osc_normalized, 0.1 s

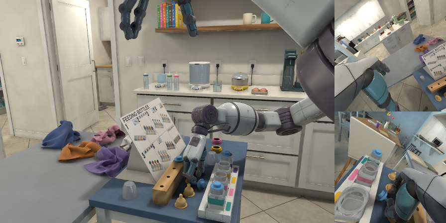R 693 -95 37, 0 0 -100, 30 95 0, 8, tips 24 38 134, 26 79 136, 9 54 93. L 715 213 568, 0 0 -100, -100 0 0, 119, tips 22 14 152, 30 -130 154, 6 -130 154. Base. Camera 529 785 535, 29 -93 -25, -96 -29 -2

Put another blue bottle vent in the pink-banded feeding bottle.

[0.000, 0.001, -0.016, 0.000, 0.000, 0.000, 0.86, 0.000, 0.000, 0.000, 0.000, 0.000, 0.000, 0.000, 0.000, 0.000, 0.000, 0.000, 0.000, 0.000, 0.000, 0.000, -1.00, 0.000, 0.000, 0.000, 0.000, 0.000, 0.000, 0.000, 0.000, 0.000, 0.000, 0.000, 0.000]
